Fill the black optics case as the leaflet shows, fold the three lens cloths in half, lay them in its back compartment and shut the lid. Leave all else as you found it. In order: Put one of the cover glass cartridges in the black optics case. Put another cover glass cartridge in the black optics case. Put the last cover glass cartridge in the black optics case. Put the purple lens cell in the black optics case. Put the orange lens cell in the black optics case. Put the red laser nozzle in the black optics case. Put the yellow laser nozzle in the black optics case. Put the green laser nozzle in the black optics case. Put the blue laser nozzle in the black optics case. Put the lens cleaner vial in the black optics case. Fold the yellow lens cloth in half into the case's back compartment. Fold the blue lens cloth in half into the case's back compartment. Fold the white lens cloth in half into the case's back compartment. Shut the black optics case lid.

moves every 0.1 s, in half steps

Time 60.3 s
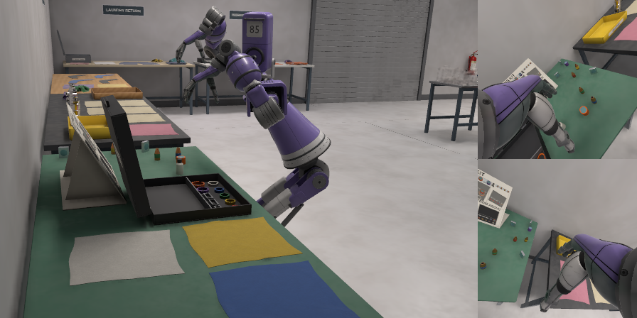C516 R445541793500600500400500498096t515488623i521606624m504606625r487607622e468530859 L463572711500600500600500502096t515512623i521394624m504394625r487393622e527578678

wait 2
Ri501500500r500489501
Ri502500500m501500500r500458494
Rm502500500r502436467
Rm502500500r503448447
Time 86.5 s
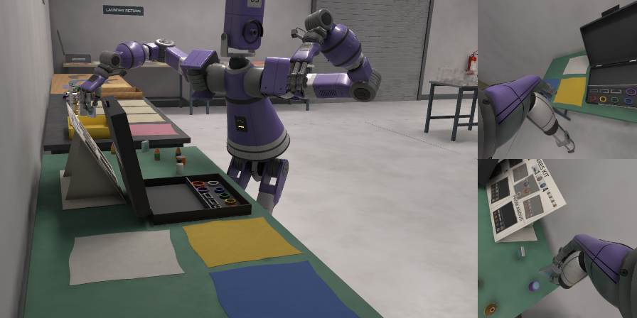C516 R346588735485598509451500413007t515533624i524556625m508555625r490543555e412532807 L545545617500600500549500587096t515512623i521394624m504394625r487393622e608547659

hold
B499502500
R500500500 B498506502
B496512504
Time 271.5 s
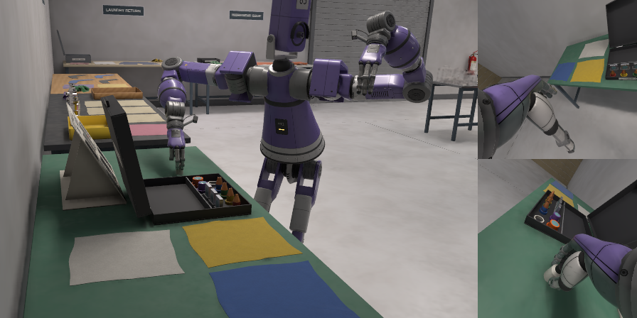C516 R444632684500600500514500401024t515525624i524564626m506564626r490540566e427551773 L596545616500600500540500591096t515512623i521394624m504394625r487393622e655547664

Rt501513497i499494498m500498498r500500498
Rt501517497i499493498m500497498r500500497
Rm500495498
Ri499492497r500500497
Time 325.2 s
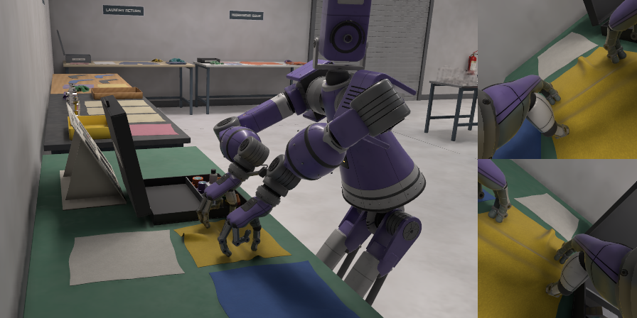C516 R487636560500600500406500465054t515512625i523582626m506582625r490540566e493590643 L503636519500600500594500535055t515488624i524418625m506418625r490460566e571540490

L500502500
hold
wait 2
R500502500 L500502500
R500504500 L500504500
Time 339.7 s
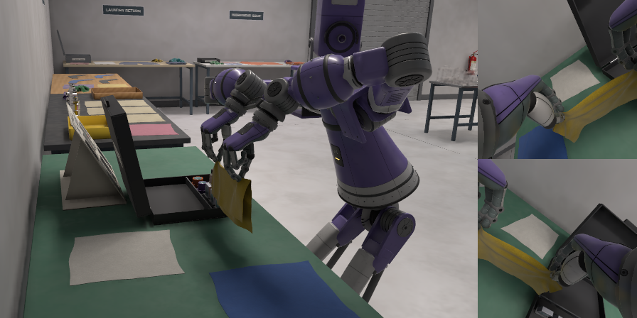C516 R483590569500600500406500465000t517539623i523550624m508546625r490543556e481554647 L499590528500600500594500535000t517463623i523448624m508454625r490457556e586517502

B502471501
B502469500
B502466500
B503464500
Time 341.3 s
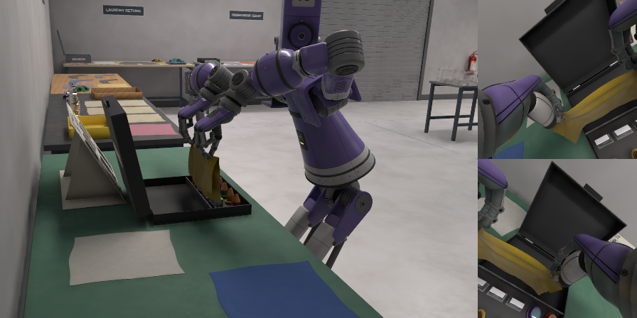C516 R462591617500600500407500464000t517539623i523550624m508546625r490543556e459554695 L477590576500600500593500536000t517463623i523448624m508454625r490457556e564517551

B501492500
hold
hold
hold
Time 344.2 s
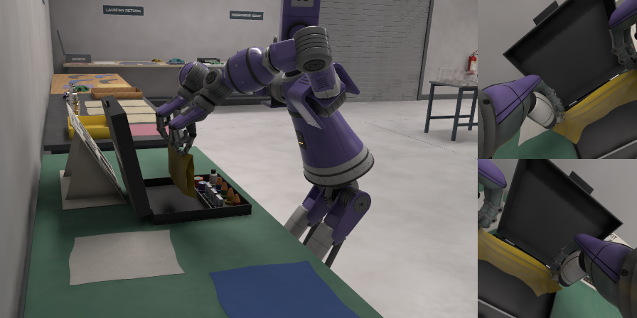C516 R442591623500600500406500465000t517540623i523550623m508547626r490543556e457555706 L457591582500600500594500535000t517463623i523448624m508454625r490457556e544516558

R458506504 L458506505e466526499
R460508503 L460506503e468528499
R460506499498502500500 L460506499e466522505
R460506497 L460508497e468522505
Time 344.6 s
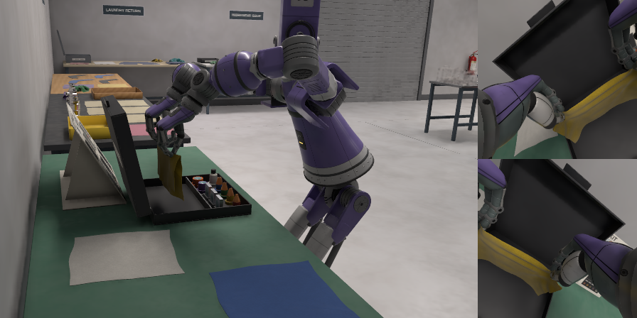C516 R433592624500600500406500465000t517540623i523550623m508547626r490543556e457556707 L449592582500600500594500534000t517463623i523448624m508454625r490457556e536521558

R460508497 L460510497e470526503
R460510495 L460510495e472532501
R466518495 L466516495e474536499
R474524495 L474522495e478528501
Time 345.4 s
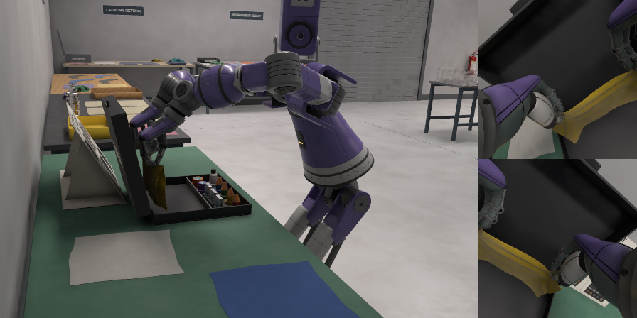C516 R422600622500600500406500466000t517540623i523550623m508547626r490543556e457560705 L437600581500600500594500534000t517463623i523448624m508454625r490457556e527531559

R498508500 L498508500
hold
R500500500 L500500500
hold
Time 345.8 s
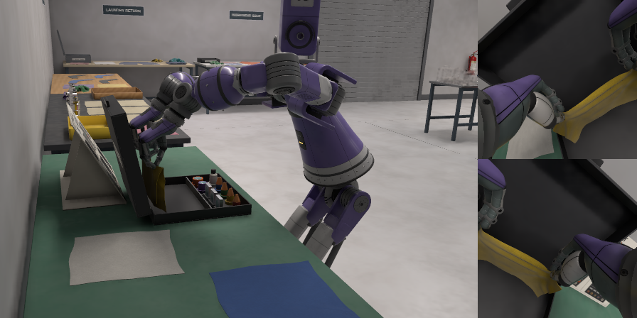C516 R422601622500600500406500466000t517540623i523550623m508547626r490543556e457560705 L437601581500600500594500534000t517463623i523448624m508454625r490457556e527531559

hold
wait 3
R500504500 L500504500
R500508500 L502508502
R502514502 L504514502
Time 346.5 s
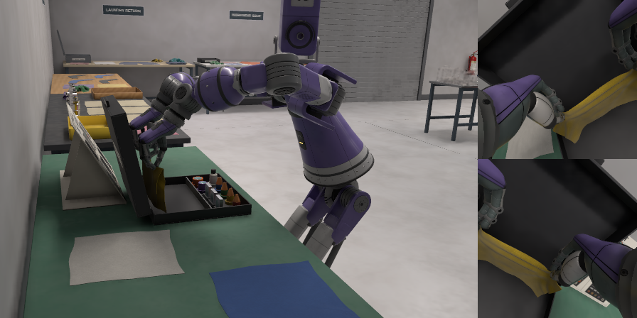C516 R422602622500600500406500466000t517540623i523550623m508547626r490543556e457561705 L437602581500600500594500534000t517463623i523448624m508454625r490457556e527531559

R506518502 L506518502
R514518503500498498500 L512520504
R518518507 L518518507
R518520507500500500500 L520520507
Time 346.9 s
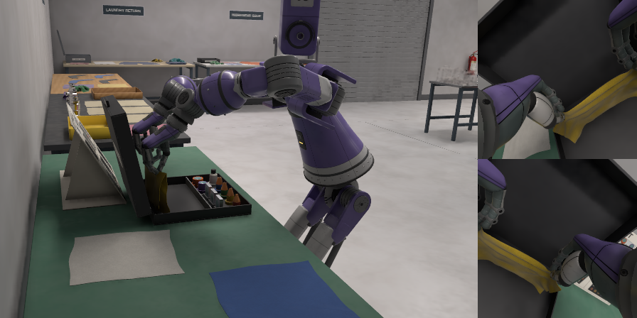C516 R424605623501600500406500465000t517540623i523550623m508547626r490543556e458563707 L440605582500600500594500534000t517463623i523448624m508454625r490457556e527533558

R518524507e500506508 L518522505
R516524505 L516524505
R514522505 L514526505
R516524505 L516524505
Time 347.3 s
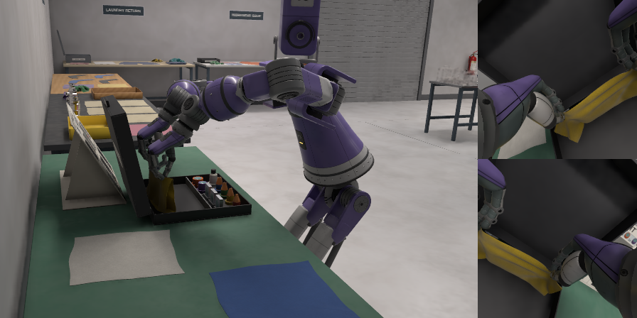C516 R428610624500600500406500465000t517540623i523550623m508547626r490543556e458565709 L443611583500600500594500534000t517463623i523448624m508454625r490457556e528534557

R518522507 L518522507
R520522507 L520522507
R520520507 L520520507
R518518505 L518518505
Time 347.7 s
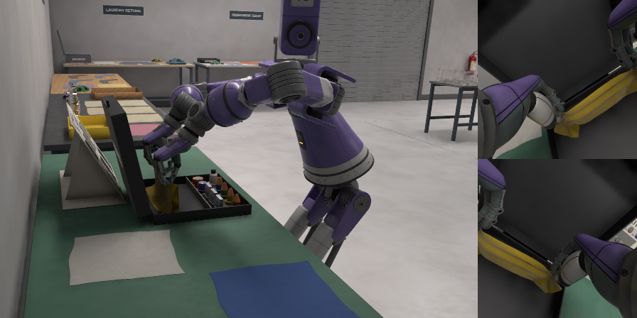C516 R432615626500600500406500465000t517540623i523550623m508547626r490543556e458568711 L447615584500600500594500534000t517463623i523448624m508454625r490457556e529536556

R514516505 L514514505
R510512504 L510512504
R508508504 L508508504
hold
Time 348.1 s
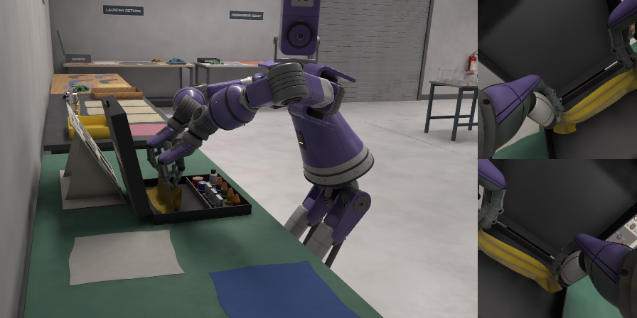C516 R435618627500600500406500465000t517540623i523550623m508547626r490543556e458570712 L450618585500600500594500534000t517463623i523448624m508454625r490457556e530537555

hold
hold
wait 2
R504502502 L504502502
R508504504 L508504504
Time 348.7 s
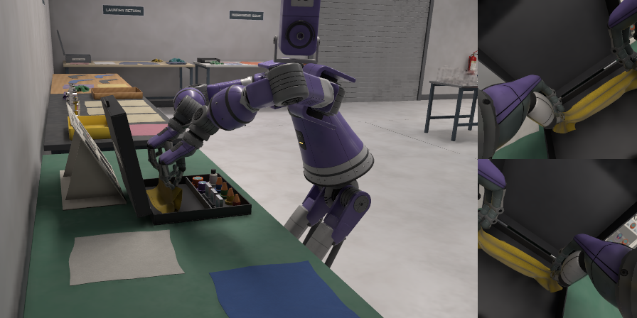C516 R435618627500600500406500465000t517540623i523550623m508547626r490543556e458570712 L450618586500600500594500534000t517463623i523448624m508454625r490457556e530537555

R514508505 L514508505500498500500
R520510507 L520510507
R524512509 L526512509
R528512509e500502506 L528512511
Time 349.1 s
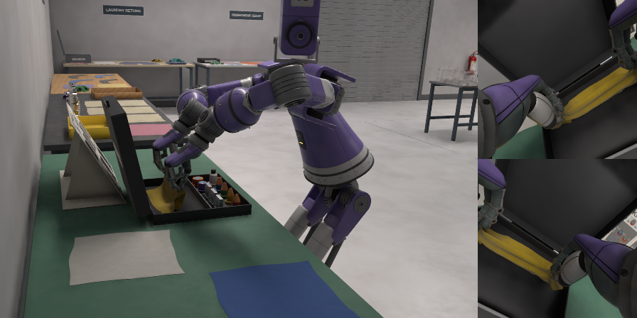C516 R440620628500600500406500465000t517540623i523550623m508547626r490543556e459571713 L455620587500600500594500535000t517463623i523448624m508454625r490457556e532538554

R528514509502500500500 L528514509
R526516509 L526518509
R526520509 L524520509
R524522509 L524522509
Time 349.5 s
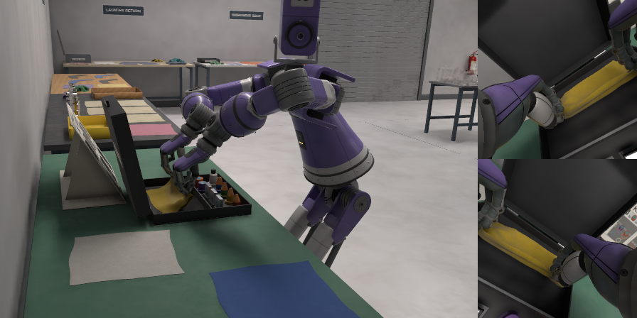C516 R446624630500600500406500465000t517540623i523550623m508547626r490543556e459573714 L461624589500600500594500535000t517463623i523448624m508454625r490457556e533540552

R522524509 L522524507
R520526507 L522526507
R518528507 L518526507
R516528505 L516528507
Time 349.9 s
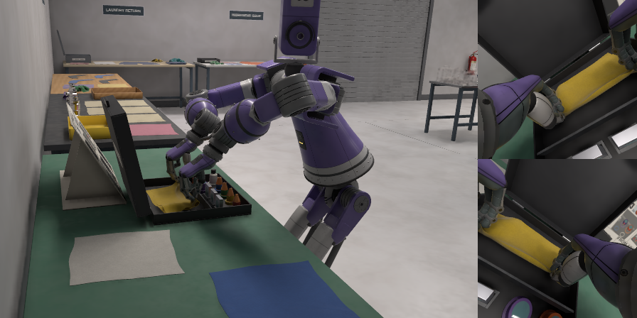C516 R450630632500600501406500465000t517540623i523550623m508547626r490543556e460577715 L465630591500600500594500535000t517463623i523448624m508454625r490457556e534544552

R512526504 L512526504
R508524504 L508524502
R506518502 L504518502
R502512502e500500500 L502512502
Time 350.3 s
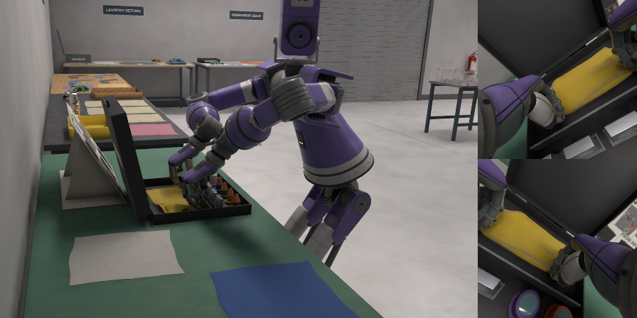C516 R452634633500600501406500465000t517540623i523550623m508547626r490543556e461580716 L467634592500600500594500535000t517463623i523448624m508454625r490457556e533547552

R502506500 L502506500
R500502500
hold
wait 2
R498494500 L496496500500502500500
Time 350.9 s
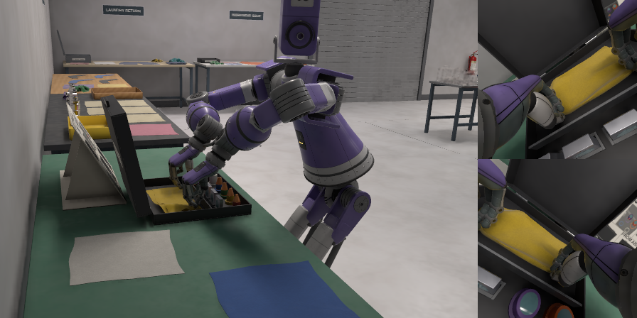C516 R452635633500600501406501465000t517540623i523549623m508547626r490543556e461579716 L467635591500600500594500535000t517463623i523448624m508454625r490457556e533547552

R494488498500498500500 L494488498500504500500
R488480496500496500500 L490480496500506500500
R484474495498496500500 L486474495500508500500
R482466493498494500500 L482468493500510500500
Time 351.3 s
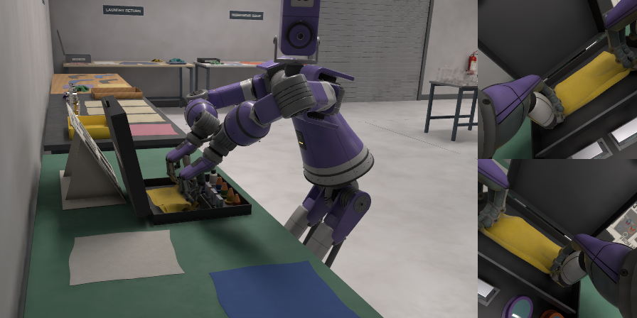C516 R449630632500600500407500463000t517540623i523549623m508547626r490543556e460577716 L464630591500600500595500530000t517463623i523448624m508454625r490457556e534544551

R480464493500492502500 L480464493500512500500
R476462493500492502500 L476462491500512502500e510482498
R474462491498492502500 L474462491500512504500
R474466491498492504500 L474466491500512504500
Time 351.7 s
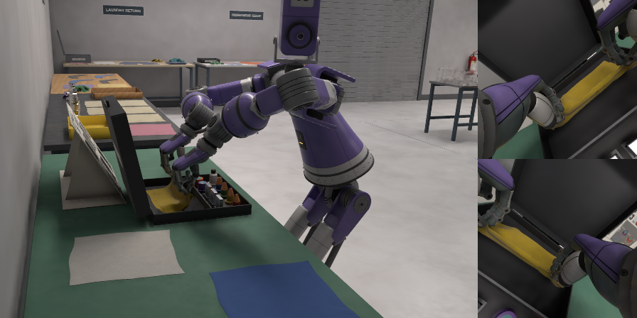C516 R444622630499600499410499457000t517540623i523549623m508547626r490543556e459573717 L459622589498600500598502522000t517463623i523448624m508454625r490457556e536540551

R472466489496492504500e496478502 L472466489498512504500
R470466489496492504500e496476502 L470466489498514506500
R470466489496492506500e496478502 L470468489500514506500
R472468489498490506500 L472468489500514506500
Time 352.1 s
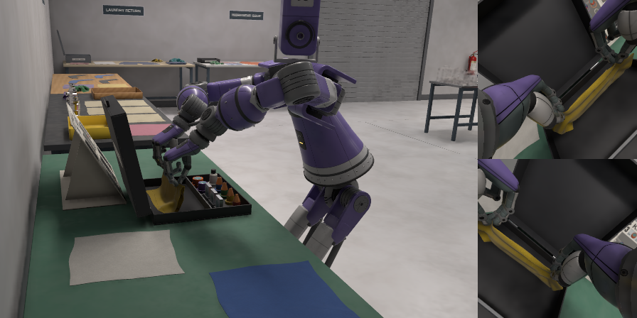C516 R438615628495600497413494452000t517540623i523549623m508547626r490543556e458568717 L453615586495600500599505512000t517463623i523448624m508454625r490457556e537536552

R472468491498490504500 L472468489498512506500
R470466491496492504500 L472464489498512506500
R474466491496492504500 L474466489500512504500
R474462491498492504500 L474462489500514506500
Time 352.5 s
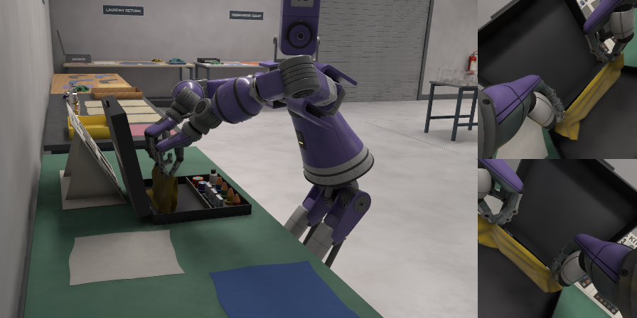C516 R432608625493600495416491446000t517540623i523549623m508547626r490543556e458565717 L447608584491600500600509502000t517463623i523448624m508454625r490457556e537532553

R476462491498492504500 L476462489500514506500
R476462491496492504500 L476462491500512504500
R478464493496492504500 L478464491500512504500
R478466495498492504500 L480466493500512504500
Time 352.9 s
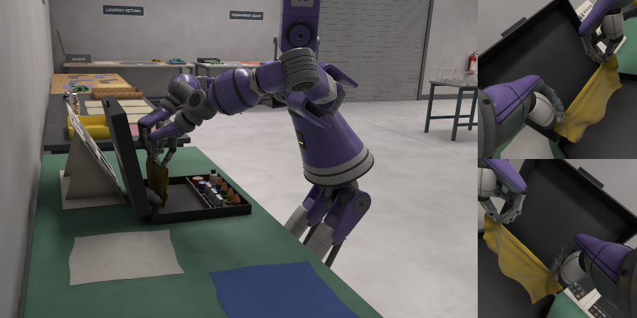C516 R426600624490599492420487442000t518540623i523549623m508547626r490543556e457562717 L441600582487599501599513493000t517463623i523448624m508454625r490457556e537528555

R484472495498492504500 L484472493500510502500
R488478494e498482498 L488478494500506502500
R492486498 L492486496500504502500
R496492498500498500500 L496492498
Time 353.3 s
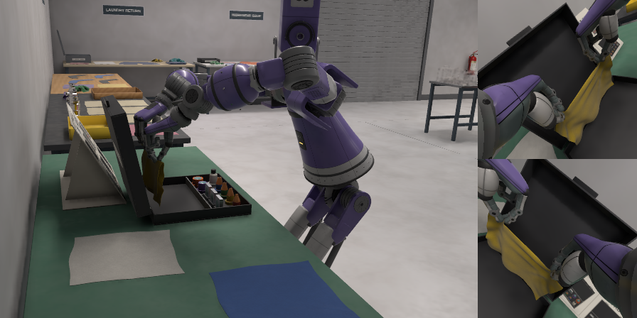C516 R424595623489599491422486439000t518540623i523549623m508547626r490543556e457558717 L439596581486599502598514488000t517463623i523448624m508454625r490457556e537527555

R498498500
hold
hold
hold
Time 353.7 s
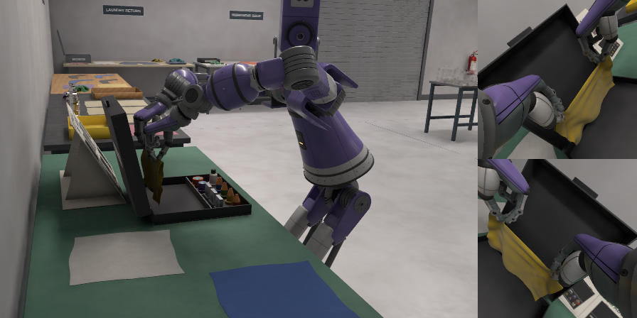C516 R424595623489599491422486439000t518540623i523549623m508547626r490543556e457558717 L439595581486599502598514488000t517463623i523448624m508454625r490457556e537527555

hold
hold
hold
hold
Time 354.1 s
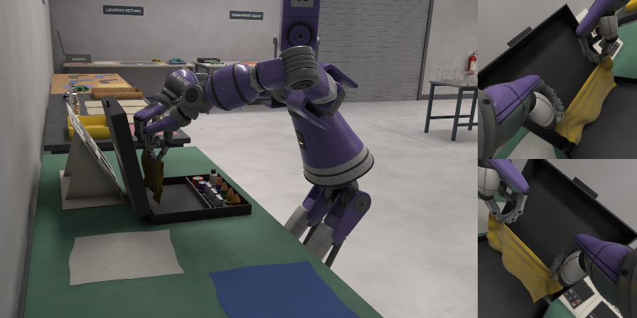C516 R424596623489599491422486439000t518540623i523549623m508547626r490543556e457558717 L439595581486599502598514488000t517463623i523448624m508454625r490457556e537527555

hold
hold
hold
hold
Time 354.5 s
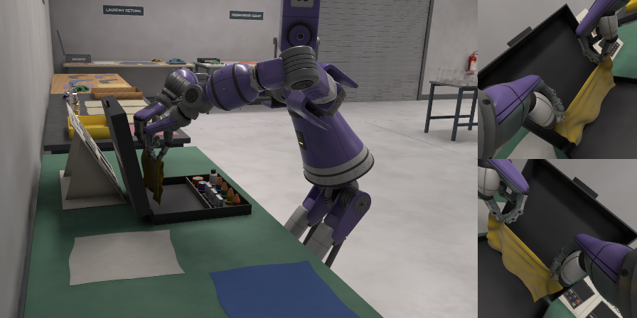C516 R424596623489599491422486439000t518540623i523549623m508547626r490543556e457558717 L439596581486599502598514488000t517463623i523448624m508454625r490457556e537527555

hold
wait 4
R498502498 L498502498
R494506498 L494506496
R490512496498500502500 L490512496500500502500
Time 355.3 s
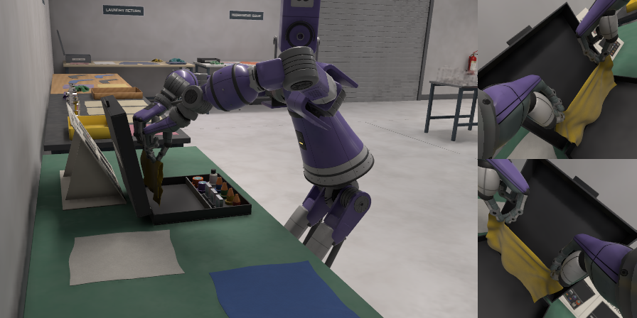C516 R423596622489599491422486439000t518540623i523549623m508547626r490543556e457559717 L438596581486599502598514488000t517463623i523448624m508454625r490457556e536527555

R486514497498500504500 L488516496500500504500
R486518495498500504500 L486518495
R488522494498500504500 L486522495500500504500
R494526498498500502500 L494526496
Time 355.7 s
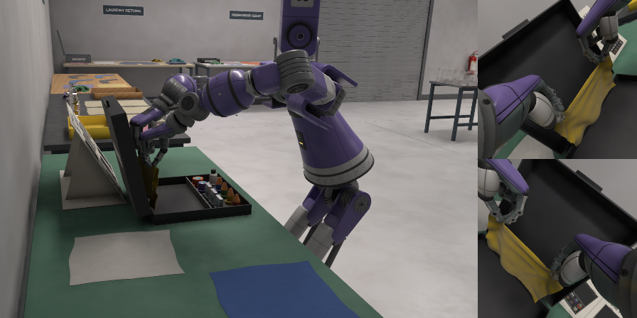C516 R420601621486599490423483439000t518540623i523549623m508547626r490543556e457561716 L435601580483599502598517488000t517463623i523448624m508454625r490457556e534529556

R500528500 L502526500
R510522504 L512522504
R520516507 L518516505500500498500
R524514509502500498500 L522514507
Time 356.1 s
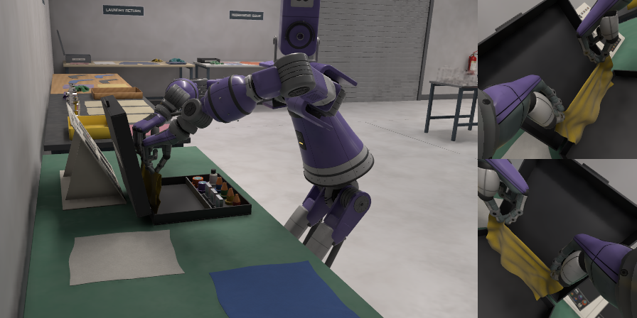C516 R423605622486599489423483439000t518540623i523549623m508547626r490543556e458564717 L438605581484599502598516488000t517463623i523448624m508454625r490457556e534531555

R524514509 L524514509500500498500
R522516509502500498500 L524516509500500496500
R522518507502500496500 L522518507500500494500
R520520507504500496500 L520522507
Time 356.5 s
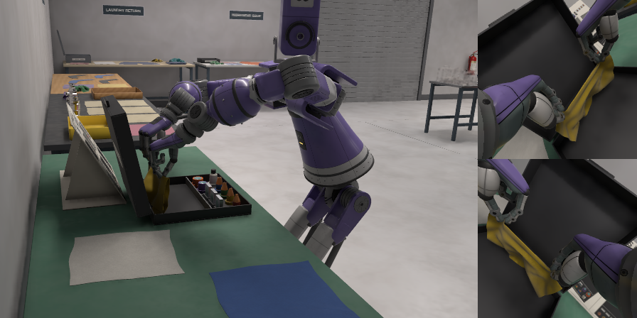C516 R428609624489599491422486439000t518540623i523549623m508547626r490543556e458566719 L443609582486599501598514488000t517463623i523448624m508454625r490457556e536532553

R518522507504500496500 L518522507500500496500
R518522507504500496500e502502504 L520522509500500494500
R520520507504500496500e502500504 L522520509500500494500e506512496
R522520507504500496500e500504504 L522520507500500496500
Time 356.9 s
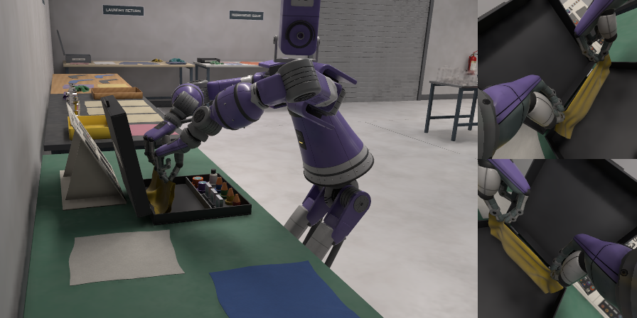C516 R432613626492599494422489439000t518540623i523549623m508547626r490543556e458567720 L448613584490599501599510489000t517463623i523448624m508454625r490457556e537534552

R522522509504500496500 L522520507500502496500
R520516507502500496500 L520516507500502496500
R516512507502500496500 L516512507500500496500
R512510506 L512510506
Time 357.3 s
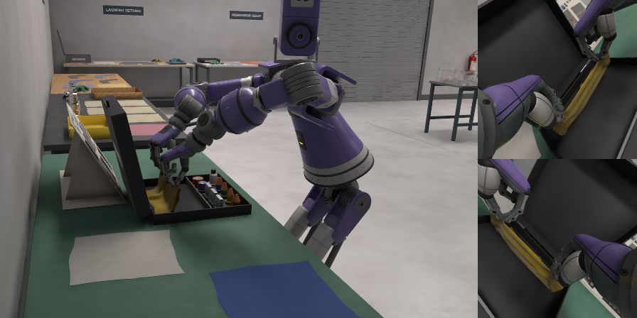C516 R436616627494600495421493439000t518540623i523549623m508547626r490543556e459569721 L452617586493600501599508488000t517463623i523448624m508454625r490457556e539537551

R508506502 L508506504500500498500
R504504500
R502502500 L502502500
hold
hold
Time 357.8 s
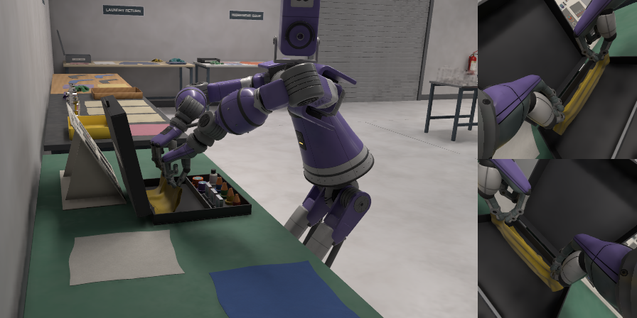C516 R437617627494600495422493438000t518540623i523549623m508547626r490543556e459569721 L452617586493600501599507488000t517463623i523448624m508454625r490457556e539537551

R502502502 L502504502
R506506504502500498500 L506506502500500498500
R512512504 L512510504
R516516505502500498500 L516514505498500498500
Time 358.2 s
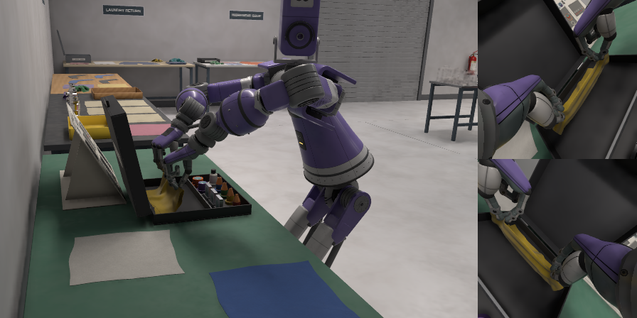C516 R439619628495600496421494438000t518540623i523549623m508547626r490543556e459570721 L454619587494600501599506488000t517463623i523448624m508454625r490457556e539537551

R520520507502500498500 L520520509498500496500
R522522509504500496500 L522522509500500496500
R522524509 L522524509500500496500
R522524507504500496500 L522526507500500496500
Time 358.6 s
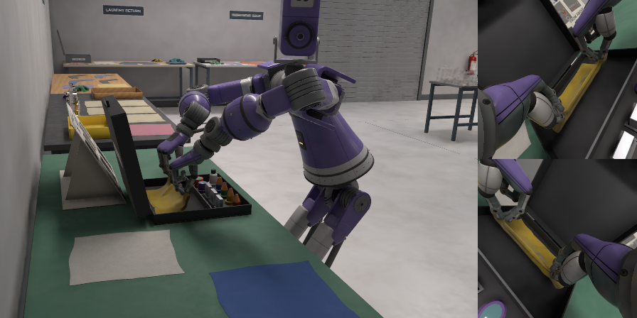C516 R444624630498600498421497438000t518540623i523549623m508547626r490543556e460572722 L459624589497600500599503488000t517463623i523448624m508454625r490457556e540540550

R522526507 L522526509500500496500
R520526507502500498500 L520526507500500496500
R518528507502500498500e504508504 L518528507500500496500
R516530507e504508502 L516530507
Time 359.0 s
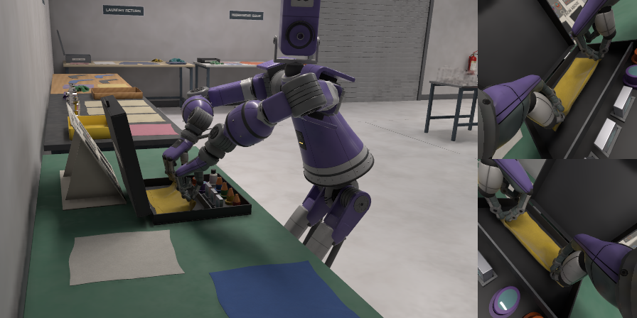C516 R448629632500600500421500438000t518540623i523549623m508547626r490543556e460575722 L463629590500600500599500488000t517463623i523448624m508454625r490457556e540543549

R512526504 L512526504
R510526504 L510524502
R506518502 L506518502
R502512502 L504512502
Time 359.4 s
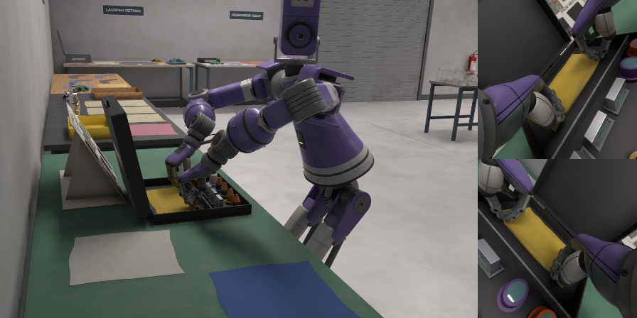C516 R450634632500600500421500438000t518540623i523549623m508547626r490543556e461577723 L465634591500600500599500488000t517463623i523448624m508454625r490457556e540546548

L502508500
R500502500
hold
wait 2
R504500502 L502500502
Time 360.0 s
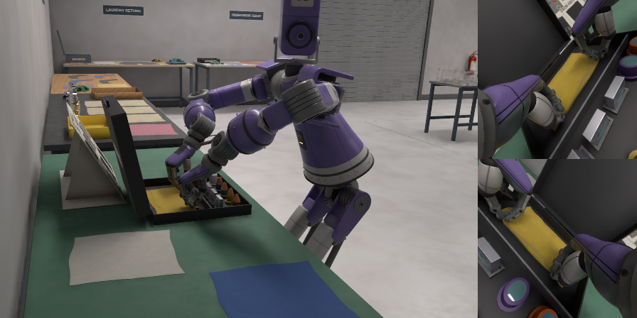C516 R450635632500600500421500438000t518540623i523549623m508547626r490543556e461578723 L465635591500600500599500488000t517463623i523448624m508454625r490457556e540547548

R506500502 L506500502498500498500
R508500504 L508500502
R508500504500500498500 L508500504
R508502504 L510500504
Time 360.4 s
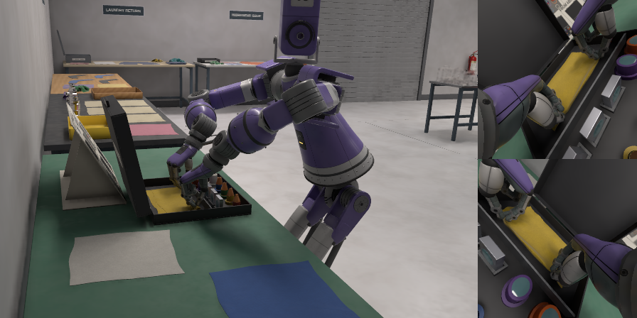C516 R452635633500600500421500438000t518540623i523549623m508547626r490543556e462578723 L467635591500600499599499488000t517463623i523448624m508454625r490457556e541547548

R508502502 L508500504
hold
L502500500
hold
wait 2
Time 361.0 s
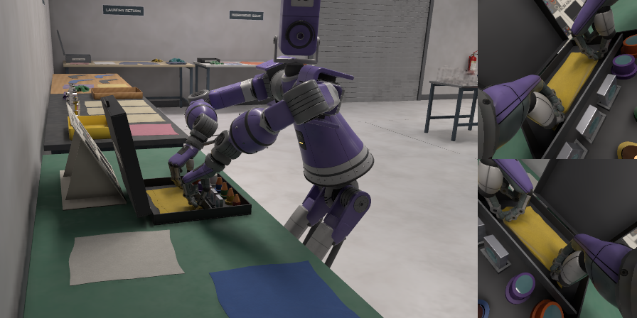C516 R453635633501600500421500438000t518540623i523549623m508547626r490543556e462578724 L468635592501600499599499488000t517463623i523448624m508454625r490457556e541547548

R498494500 L498496498
R496488498 L494490498
R492482498 L490482496502502500500
R488476496500498502500 L486476495
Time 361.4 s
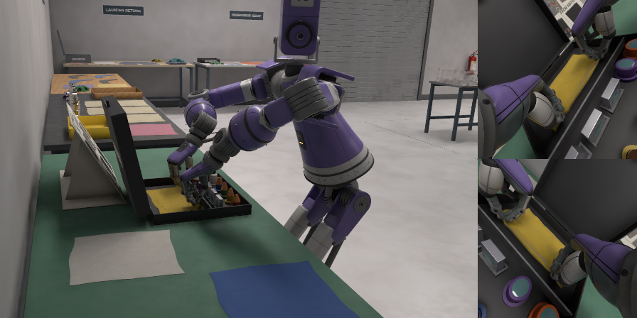C516 R451632633500600500421500438000t518540623i523549623m508547626r490543556e461577723 L466632591500600500599500487000t517463623i523448624m508454625r490457556e541546548

R482472495 L482470493500504502500
R478468493500498502500 L480468493500504504500
R476466491498498502500e492476496 L476466491500504504500
R476466491498498502500e494476498 L472468489500504502500
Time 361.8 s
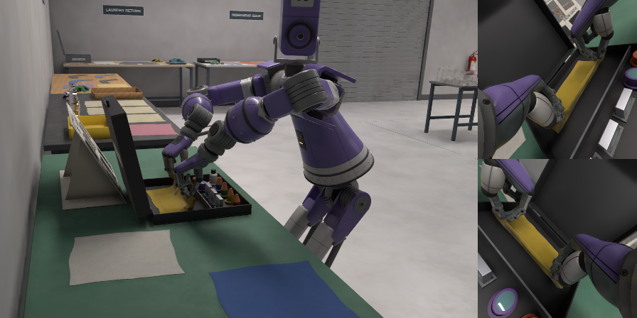C516 R447625631499600499422499437000t518540623i523549623m508547626r490543556e460573723 L462625589498600500599502485000t517462623i523448624m508454625r490457556e541541549

R474470491498498502500e496480498 L472470489500504504500
R472468491498498504500 L472470489500504504500
R474472491498498504500 L474472489502504504500
R474470491496496504500 L470470489e490486508
